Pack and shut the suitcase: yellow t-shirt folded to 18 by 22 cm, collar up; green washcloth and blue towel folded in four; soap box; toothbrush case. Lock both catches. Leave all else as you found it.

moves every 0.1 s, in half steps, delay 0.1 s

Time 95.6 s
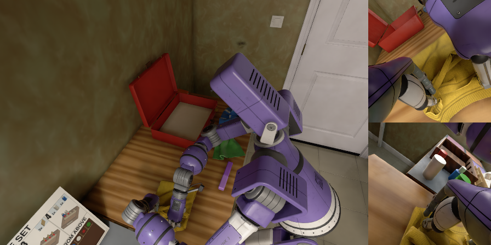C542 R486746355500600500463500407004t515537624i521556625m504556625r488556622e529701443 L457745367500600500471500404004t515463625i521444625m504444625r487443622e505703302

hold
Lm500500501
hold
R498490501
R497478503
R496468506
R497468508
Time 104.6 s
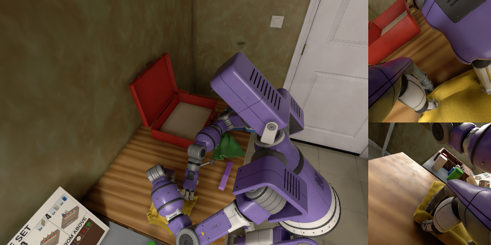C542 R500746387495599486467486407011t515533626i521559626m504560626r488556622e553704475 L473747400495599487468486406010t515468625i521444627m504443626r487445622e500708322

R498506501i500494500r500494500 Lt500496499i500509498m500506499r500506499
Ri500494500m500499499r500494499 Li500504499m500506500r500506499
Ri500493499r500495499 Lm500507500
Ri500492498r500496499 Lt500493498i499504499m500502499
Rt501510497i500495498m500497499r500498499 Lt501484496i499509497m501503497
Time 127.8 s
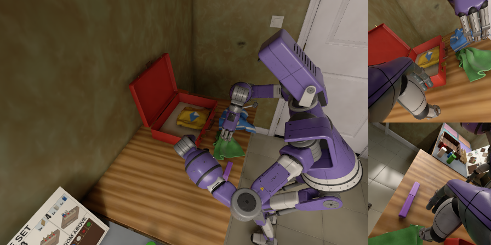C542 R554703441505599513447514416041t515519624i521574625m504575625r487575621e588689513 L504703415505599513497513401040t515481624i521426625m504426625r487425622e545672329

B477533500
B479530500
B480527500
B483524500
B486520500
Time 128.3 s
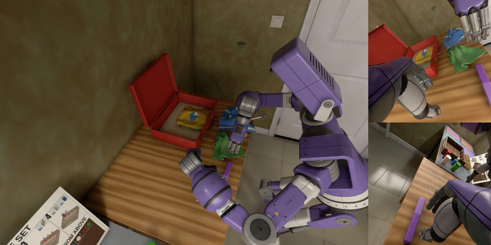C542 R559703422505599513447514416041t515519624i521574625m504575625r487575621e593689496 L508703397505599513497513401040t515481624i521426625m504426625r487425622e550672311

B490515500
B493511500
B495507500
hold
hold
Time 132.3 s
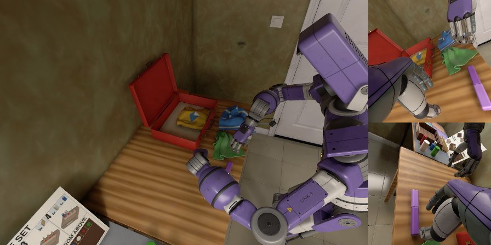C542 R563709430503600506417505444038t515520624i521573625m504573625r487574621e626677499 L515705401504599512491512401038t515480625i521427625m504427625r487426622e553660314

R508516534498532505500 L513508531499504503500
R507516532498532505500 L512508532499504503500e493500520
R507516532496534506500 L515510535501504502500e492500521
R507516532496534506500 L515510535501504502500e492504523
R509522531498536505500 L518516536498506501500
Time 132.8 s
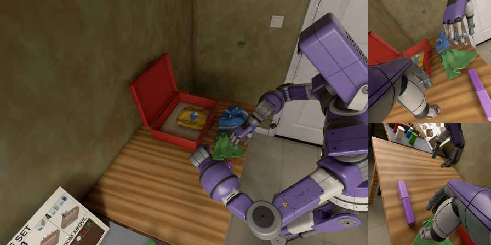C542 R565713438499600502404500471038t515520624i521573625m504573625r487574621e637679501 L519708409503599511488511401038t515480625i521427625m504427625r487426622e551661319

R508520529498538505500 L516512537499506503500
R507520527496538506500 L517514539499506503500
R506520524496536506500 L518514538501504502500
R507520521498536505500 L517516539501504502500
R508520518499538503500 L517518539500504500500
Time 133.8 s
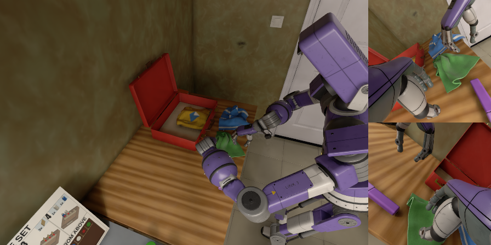C542 R568724449494600503408493539038t515520624i521573625m504573625r487574621e647690493 L528718430503599510478511403038t515480625i521427625m504427625r487426622e549668335

R507518510501532502500 L514526533
R507518510501530502500 L515526535500504500500
R506518508503530501500 L514526533500504500500
R505518507503530501500 L513526531
R504518505501528502500 L513528529501502502500e503506527
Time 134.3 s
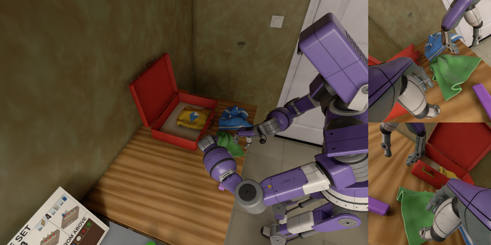C542 R570729452493600506422491562038t515520624i521573625m504573625r487574621e647696486 L531725439503599510475511404038t515480625i521427625m504427625r487426622e550672344

R504516505501526502500 L512526528501504502500e501506528
R504514505501524502500 L512524528
R505516502500522500500e492512482 L513524525500502500500
R504514500501522502500 L511522526500502500500
R503514501503522501500 L510522524500504500500
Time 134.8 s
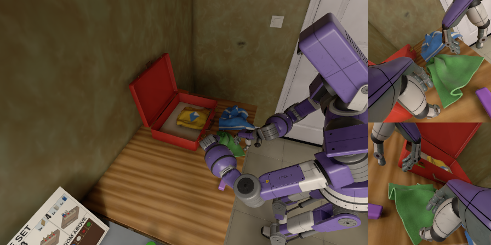C542 R571732453493600507436490576038t515520624i521573625m504573625r487574621e646700480 L534731445503599510473510404038t515480625i521427625m504427625r487426622e551674351

R504514500502522499500 L510524524
R503510501500518500500 L508520518500502500500
R502506499500510500500 L505512511
hold
hold
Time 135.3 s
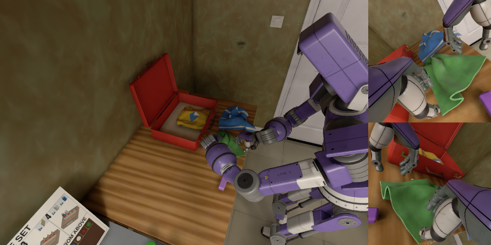C542 R572735453494599509446490583038t515520624i521573625m504573625r487574621e645702476 L535735449503599510471510405038t515480625i521427625m504427625r487426622e553675356

hold
R500506500 L500506500
R501514502 L500514500
R501520502 L502520499
R501522502 L502520499
R500524500 L502524499
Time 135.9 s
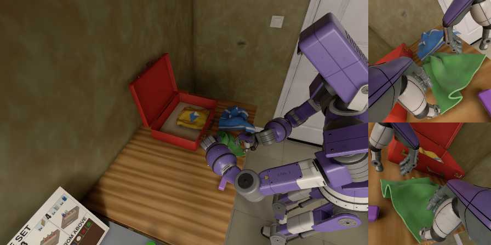C542 R572738453494599509446490583038t515520624i521573625m504573625r487574621e646702475 L536737449503599510471510405038t515480625i521427625m504427625r487426622e554677356

R500526500 L502526499
R500528500 L503528501
R500526500 L501526502
R500524500 L500526500
R500522500e502498504 L499524498
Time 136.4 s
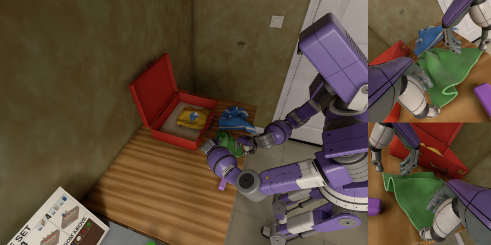C542 R572744453494599509446490583038t515520624i521573625m504573625r487574621e648703474 L536744449503599510471510405038t515480625i521427625m504427625r487426622e556680359

R500520500 L500520500
R501518502 L501516502
L500510500
hold
hold
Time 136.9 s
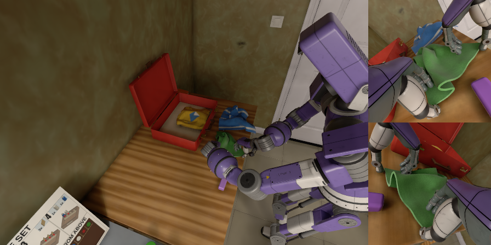C542 R572747453494599508446490583037t515521624i521573625m504573625r487574621e648703475 L536747449503599510471511405038t515480624i521427625m504427625r487426622e557681360

Rt500499501
hold
Rt500498501
R499508503t500501500i500497500m500498500r500498500 L500506500500500500500t499498500i500502500m500503500r500503500
R498510505497500497500t500504500i500495500m500496500r500496500 L501508502494500502500t500496500i500504500m500505500r500505500
R496510506493500494500m500496500r500496500 L502508506491500504500t500496500i500505500m500505500r500505500
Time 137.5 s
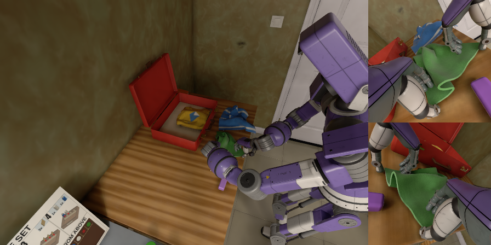C542 R572747453495600507445492583034t515522624i521570625m504572625r487572621e648703475 L536748448502600508471509405035t515479624i521429625m504429625r487429622e557680360

R497508508i500495500m500496500r500496500 L501508508t500496500i500505500m500505500r500505500
R497508508499500498500t500505500i500495500m500496500r500496500 L503506507t500495500i500505500m500505500r500505500
R497508508i500495500m500496500r500496500 L502506504t500495500i500504500m500505500r500505500
R497506508t500507500i500494500m500496501r500496500 L502506504t500494500i500505500m500505500r500505500
R497506508t501507500i500494500m500496501r500496500 L502506504t500494500i500505500m500505500r500505500
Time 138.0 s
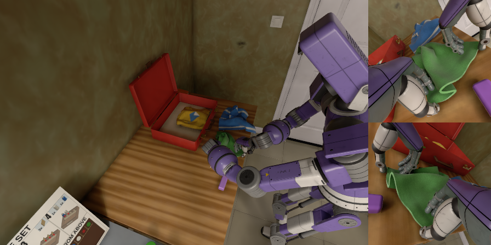C542 R571747454497600504445495584027t514523625i521564626m504566625r487566621e648702476 L536748450501600506471506404025t515476625i521436625m504437625r487437622e557680362

R497506508t501507499i500494499m500495500r500496500 L502504504t500493500i500505500m500505500r500505500
Rt501507500i500493500m500495500r500496500 L502504504t500493500i500505500m500505500r500505500
R498506505t500507500m500495500r500496500 L502504504t500494500i500505500m500505500r500505500
R498506505i500494500m500495500r500496500 L502504504t500494500i500505500m500505500r500505500
R500506504t500507499i500493499m500495500r500496500 L501504502t500494500i500506500m500505500r500505500
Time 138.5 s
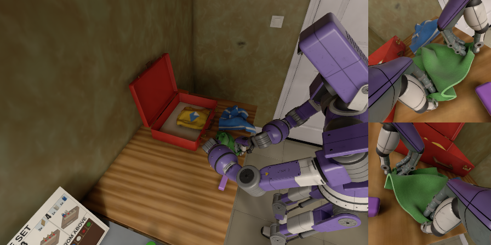C542 R570747455496600505445494584011t515531625i521556626m504558625r487560621e647702476 L537748451501600506471506404008t515467625i521443626m504444625r487444622e557680363

Rt500507499i500493499m500495500r500496500 Lt500494500i500506500m500505500r500506500
Rt500507499i500493499m500495500r500495500 Lt500493500i500506500m500505500r500506500
Rt500505499i500499499m500495500r500495500 L499506498t500492499i500507498m500506499r500505500
Rt500502499m500495500r500495500 L499506498t500491499i500506498m500504499
Rt500503499m500494500r500495500 Lt501485495i499509497m500504498
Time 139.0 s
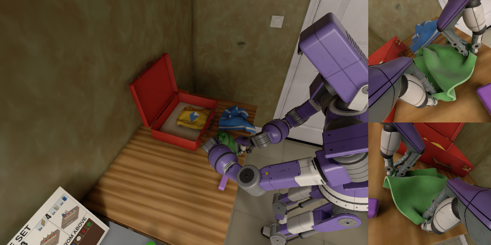C542 R570747456496600505445494584004t515532625i521550625m504552626r487553621e647702476 L537747452501600506471506404001t515464626i522447626m504449626r487452622e557680364

Rt500509498i500497499m500499499r500494500 Lt502477491i498513495m501506496
Rt501518495i500492497m501497498 Lt503471487i498517493m501508495
Rt502527491i499488495m501495497 Lt503471488
Rt502529489i498486494m501494497
Rm500494497
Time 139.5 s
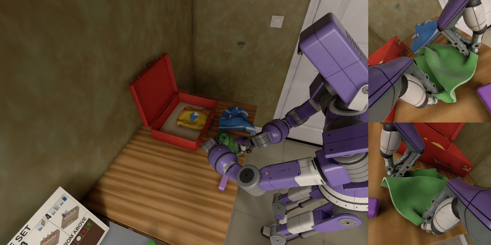C542 R570747456496600505445494584001t516533625i522549625m504550625r487547621e647702476 L537748452501600506471506404000t517462626i526449626m504449625r487453622e557680364

Rt502528489 Li493514494
hold
Ri493488495
Li499517493
Rm501494497
R501502502 L499500498498498501500
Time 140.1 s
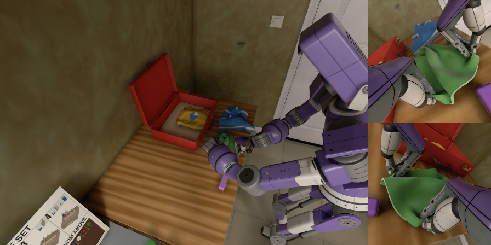C542 R570748456496600505445494584000t515535625i526547624m503550625r487547621e647702476 L537748452501600506471506404000t513461625i519447626m504450625r487453622e557680364

R501484508499494498500 L497484497498494501500
R501466513499488498500 L495466493497490499500e481480476
R498452516499486498500 L494452492497486499500
R497450514499484498500 L494450492497484499500
R496448515499484498500 L493448490498484501500
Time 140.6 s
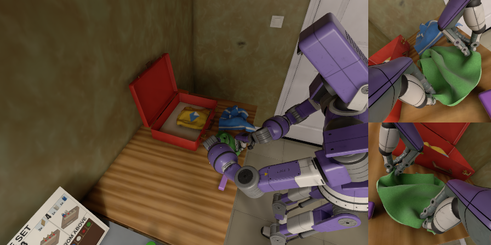C542 R570740458497600504439495579000t515536625i526547624m504549625r487547621e648699482 L536740450501600504479504402000t513461625i519447626m504449625r487453622e553675358

R493448514497482499500e493474535 L493446488497482499500
R490442513497480499500e488470538 L489442485497478499500
R488438512499476498500 L488440481497474499500
R484434513498472496500 L484434478498470501500
R480432513498472496500 L481432476497466499500
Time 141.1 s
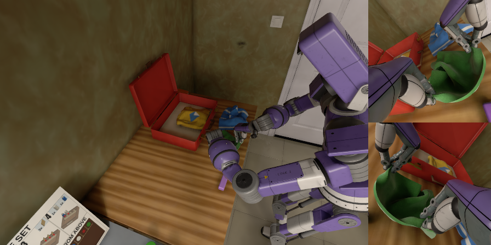C542 R567724462498600502424498565000t515536625i526547624m504549625r487547621e645692491 L533724446500600502501502400000t512461625i519448626m504449625r487453622e549669349

R474426516499470498500 L477426473497462499500
R471428514499468498500 L478428468497462499500
R470428515497466499500 L475428463497462499500
R468430516497466499500 L474430459497460499500e488464466
R467436514497468499500e473458529 L472436455497460499500
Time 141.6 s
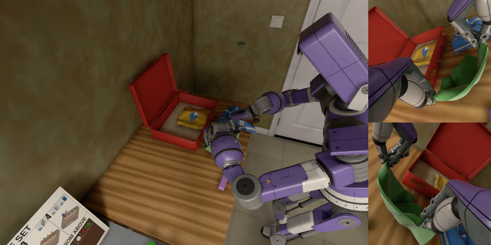C542 R561707465499600501410499543000t515536625i526547624m504549625r487547621e639682499 L527707438500600500531500405000t512461625i519448626m504449625r487453622e546661340

R465442511499470498500e470462522 L473444453497462499500
R463448501499476498500 L473450448497464499500
R459452490500482500500 L472450445498466501500
R457458477500484500500 L473458442500468500500t506473489
R457462471500486500500 L472460440500470500500
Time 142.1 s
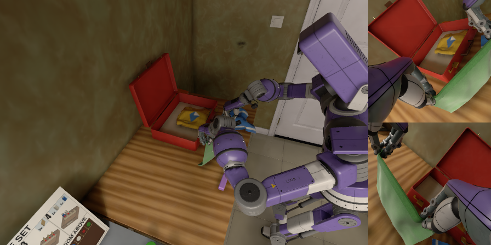C542 R551693465500600500402500522000t515536625i526547625m504549625r487547621e628676500 L521692425500600499560499420000t512461625i519448626m504448625r487453622e545655331

R456464462500486500500 L471464438500472500500
R453468457500486500500 L471466436498474501500
R455472452500488500500 L472472434498474501500
R457476451500488500500 L472474436497474499500
R456480449500490500500 L476480439499476498500
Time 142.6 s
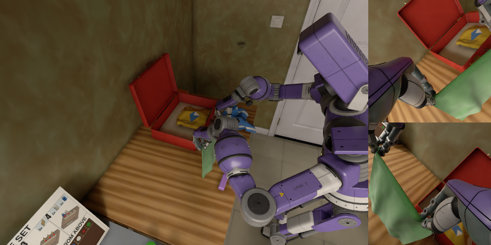C542 R540684454500600500400500510000t516536625i526547625m504549625r487547621e612673493 L514684410500600500578500437000t511461625i519448626m504448626r487453622e547651321

R457482451500490500500 L477482440500478500500
R460486452500490500500 L477486442498480501500e513482464
R462490451500490500500 L479488446498482501500
R461492449501492502500 L480490448498482501500
R466494456501494502500 L482494453499484498500
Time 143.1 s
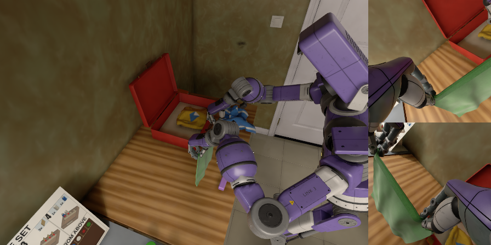C542 R529680441501600500400501500000t516536625i526547625m504549624r487547621e599670484 L509679395500600499588500452000t511461625i519448626m504448626r487453622e551647312

R479496472500496500500t502526490 L489494470
L495498489500496500500
hold
hold
Rm501494497
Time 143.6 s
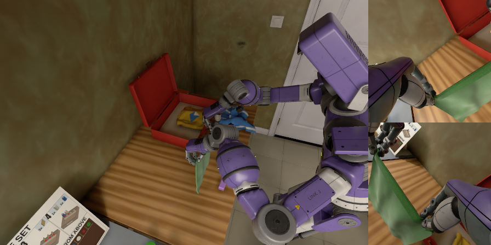C542 R525679436501600500400501498000t516537625i526547625m504549625r487547621e597669481 L507679390500600499591500458000t511461625i519448626m504448626r487453622e552647310

hold
hold
hold
hold
hold
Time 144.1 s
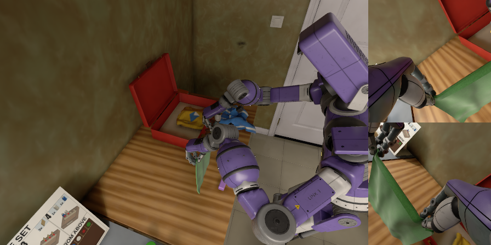C542 R525679436501600500400501498000t516537625i526547625m504549625r487547621e597669481 L507679390500600499591500458000t511461625i519448626m504448626r487453622e552647310

hold
hold
hold
hold
hold
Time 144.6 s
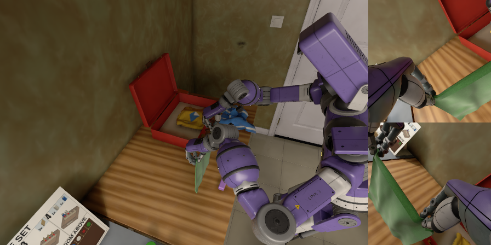C542 R525679436501600500400501498000t516537625i526547625m504549625r487547621e597669481 L507679390500600499591500458000t511461625i519448626m504448626r487453622e552647310

hold
hold
hold
R511506485 L512508486
R520514470 L521516473
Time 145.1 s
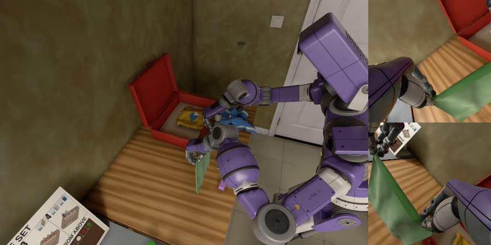C542 R525679436501600500400501498000t516537625i526547625m504549625r487547621e597670481 L507679390500600499591500458000t511461625i519448626m504448626r487453622e553647309

R524518464501500502500 L524522466
R517518469 L520522470
R510522478 L512524482
R501524491 L501526493
R487528501 L488528503
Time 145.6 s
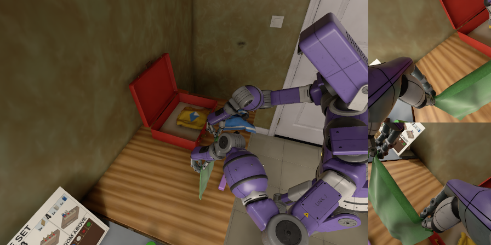C542 R530684429500600500400500498000t516537625i526547625m504549625r487547621e598674478 L511684383500600499591500458000t511461625i519448626m504448626r487453622e557648302

R474530511 L473530509
R460530517 L460532517
R450532521 L450534521
R446536521e495496498 L447536523
R450536519 L450536519
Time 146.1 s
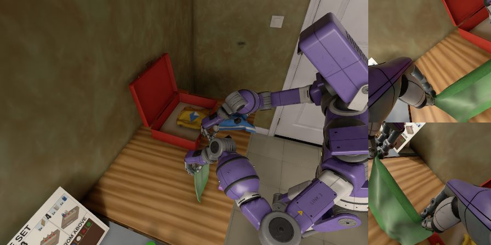C542 R521692432500600500400500498000t516537625i526547625m504549625r487547621e597674477 L503692387500600499591499458000t511461625i519448626m504448626r487453622e554652309

R452538520 L452538520e485512530
R453538518 L454538520
R454540520 L453538518501500502500
R454538520 L455540517
R456538519 L458540518
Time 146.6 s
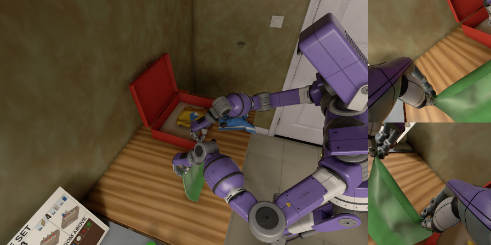C542 R507703437501600500400501498000t516537625i526547625m504549625r487547621e595674474 L489703392500600499591499458000t511461625i519448626m504448626r487453622e550656317

R459538516 L460538517
R461536515 L461534517
R465532515 L465532515
R467530514 L467532514
R469530513 L469530513
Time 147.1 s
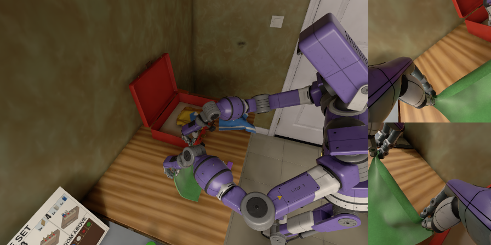C542 R498711441500600500400500498000t516537625i526547625m504549625r487547621e591673469 L480712396500600499591499458000t511461625i519448626m504448626r487453622e548660327

R470526511 L471528513
R472526512 L472526512
R474524511 L474524511
R478522509 L477520508
R486514504 L485512506
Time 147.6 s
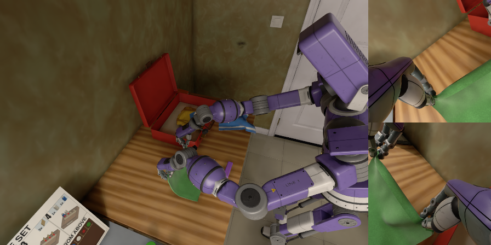C542 R491718444500600500400500498000t516537625i526547625m504549625r487547621e587670463 L473719399500600500591499458000t511461625i519448626m504448626r487453622e547662336

hold
L500500500
hold
hold
hold
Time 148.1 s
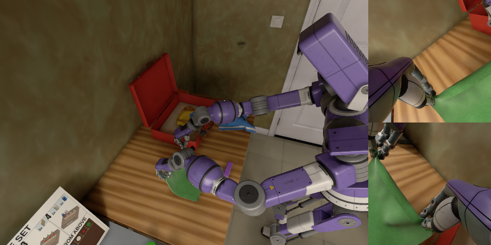C542 R490720444500600500400500498000t516537625i526547625m504549625r487547621e587670462 L472720399500600500591500458000t511461625i519448626m504448626r487453622e547662336

R509504496500498500500 L512504493500498500500
R518508492500496500500 L523506488500496500500
R525514487500494500500 L532508482502496499500e510502463
R529514486500494500500 L534510483502496499500e510502463
R531518487 L538514482500494500500
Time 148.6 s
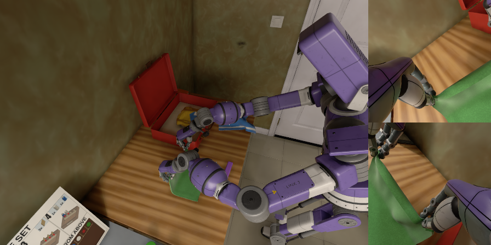C542 R494722442500600500400500495000t516537625i526547625m504549625r487547621e590674465 L477721396500600500592500460000t511461625i519448626m504448626r487453622e549663330

R534522488500496500500 L542520482500494500500
R534524488 L546522480
R536528487 L549526481
R536530487 L547530482
R536532487e525520513 L545532483
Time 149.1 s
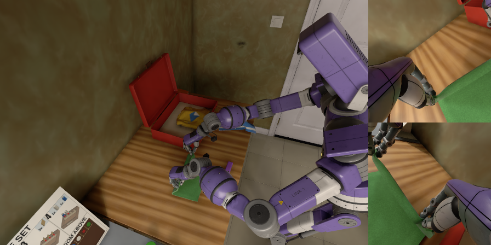C542 R504729438499600500400499493000t516537625i526547625m504549625r487547621e597681468 L490728391499600500593501463000t511461625i519448626m504448626r487453622e553667320

R533532490 L541534485
R529530492 L536532487499500498500
R527530491 L532532488
R523528492 L528530490
R521524493 L525530492
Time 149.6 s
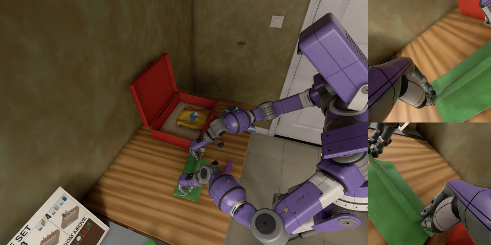C542 R511736436499600500400499493000t516537625i526547625m504549625r487547621e603686470 L498735388500600500593500463000t511461625i519448626m504448626r487453622e558670315

R517522495 L519526494
R510514498 L512516497
R504506498 L504506498
hold
hold
hold
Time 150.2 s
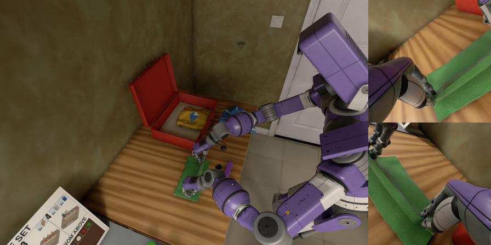C542 R513739436500600500400500493000t516537625i526547625m504549625r487547621e605688470 L501739387500600500593500463000t511461625i519448626m504448626r487453622e559671314

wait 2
R504506498498500496500 L504506500498500496500
R506512498499498492500 L506514499497500493500
R507516497500498489500 L508518499496500491500e494496507
R507516495502500488500 L508516499496500491500
R508516494500500489500 L509516501497500493500
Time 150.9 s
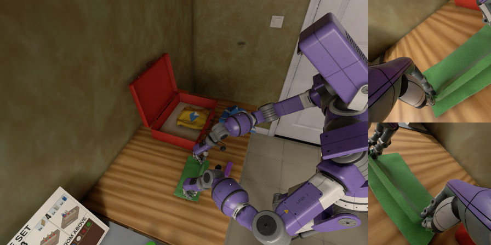C542 R515742435507600500401507493000t516536625i526547625m504549625r487547621e604687469 L503742387507600497592493463000t511461625i519449626m504448626r487453622e558671316

R507514495501500491500 L509516501497500493500
R506508498
hold
R500500500
hold
Rr500501500 Li500515493m501509496
R502498499t501516494i494494498m500501499r500507501 L502498499t506483493i501507497m500502498r500494501
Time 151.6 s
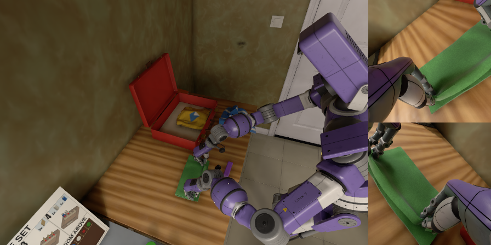C542 R516744434510599500401510493000t516536625i526547625m504549625r487547621e603687467 L504744387509600496592490463000t511461625i519449626m504448626r487453622e558672317

R504496500t500499498i495511501m499512500r499516501 L506498498t505502498i502489501m500489499r500487501
R507496501499500498500t500486500i497524502m500517501r500523500 L507496497t506516500i504482500m500484500r499478500
R507496501t502483500i500522499m500520500 L507496497t504518500i502482500m501487499r501484499
R507496501i499517498m500514500r501511499 L506496498i501487499m500489500r501492499
R509496501t500494500i499506499m500507500 L506496498t500506500r501494499
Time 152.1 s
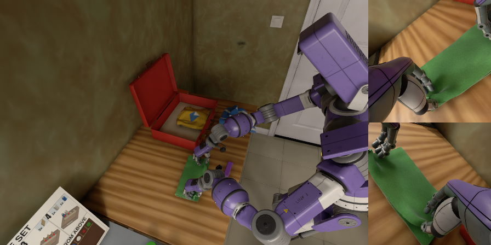C542 R517743434511599500401511493034t515522624i522571625m504571625r487571622e604687469 L505743386509600496592490463033t515478624i521429626m504431625r488432622e559671316

R509496501t500499500i499501500 L506494498i500498500m500497500
R506496499 L507496497
R504498500 Li500501500
R502494499 L502496499
R500476496 L502474499
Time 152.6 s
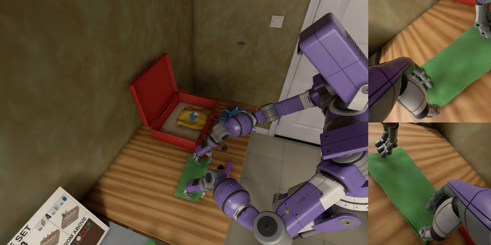C542 R519742434511599500401511493037t515521624i521572625m504573625r488573621e605688470 L507742386509600496592490463037t515479624i521427626m504428625r488427621e559671314

R499454494 L502450499
R503446492 L504446498500502500500
R506448493 L504454498499504498500
R507458497501500502500 L506466498502512499500
R509462501 L506472499502522499500
